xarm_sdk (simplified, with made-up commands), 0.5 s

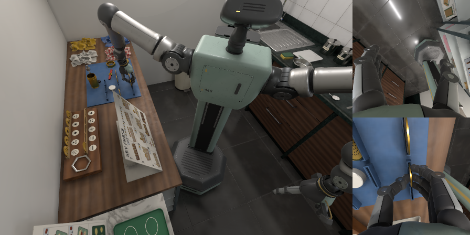R -131 -651 838, -8 11 -99, -61 78 14, 0, tips 0 -10 146, 23 8 147, 0 7 147, -23 6 147. L 435 372 1035, 0 0 -100, 0 -100 0, 126, tips 0 76 145, 23 -74 147, 0 -74 147, -23 -74 147. Base. Camera 730 -34 1706, -59 -16 -79, -32 95 4
right.set_servo_cartesian([-131.3, -650.7, 838.0, 172.2, 0.5, -142.4])
right.set_gripper_position(1)
right.move_thumb(0.0, -10.4, 145.7)
right.move_index(23.0, 7.5, 147.4)
right.move_middle(0.0, 7.5, 146.9)
right.move_ring(-23.0, 6.4, 147.0)
left.set_servo_cartesian([434.9, 372.0, 1035.1, 180.0, 0.1, 0.0])
left.set_gripper_position(850)
left.move_thumb(0.0, 75.7, 144.9)
left.move_index(23.0, -74.1, 146.5)
left.move_middle(0.0, -74.1, 146.5)
left.move_ring(-23.0, -74.1, 146.5)
base.move(0.0, 0.0, 0.0)

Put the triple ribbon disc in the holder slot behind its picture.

right.set_servo_cartesian([-129.5, -651.3, 868.1, 172.2, 0.5, -142.4])
right.set_gripper_position(2)
right.move_thumb(0.0, 1.2, 139.7)
right.move_index(23.0, 2.4, 144.0)
right.move_middle(0.0, 3.3, 144.5)
right.move_ring(-23.0, 0.5, 144.0)
left.set_servo_cartesian([434.8, 371.8, 1035.2, 179.9, 0.1, 0.0])
base.move(-0.1, 0.0, 0.0)
